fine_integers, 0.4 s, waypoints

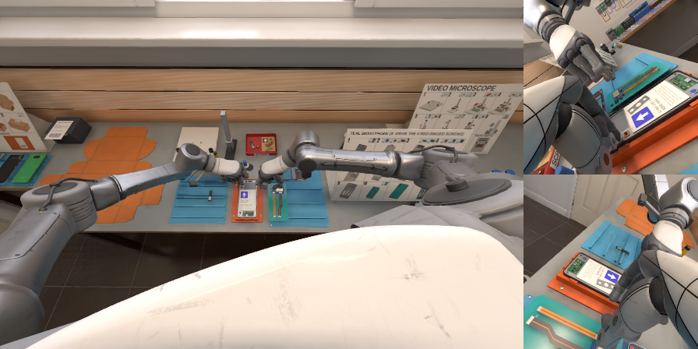R 417 -153 71, -18 6 -98, 32 95 0, 9, tips 17 33 122, 18 69 124, 7 47 80, -11 43 71. L 491 -56 38, -10 -29 -95, 30 90 -31, 0, tips 23 -48 87, 19 -52 135, 6 -47 80, -11 -44 71. Base. Head -18 60. Camera 117 -22 744, 47 -15 -87, -31 -95 0
41700,-15278,7129,-4713,-29164,-506,916,1676,3270,12195,1796,6919,12357,718,4693,8002,-1095,4339,7129,49102,-5551,3779,-4874,-30076,4807,0,2253,-4777,8654,1854,-5165,13450,622,-4665,7991,-1066,-4352,7107,0,0,0,-3152,10462

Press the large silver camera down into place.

42104,-14110,7205,-4201,-29216,-478,942,1657,3266,12191,1787,6887,12352,715,4705,8025,-1097,4330,7086,46763,-3026,4678,-4896,-30157,4767,0,2300,-4784,8657,1781,-5318,13495,622,-4666,7983,-1064,-4353,7099,4,-4,0,-3127,10462
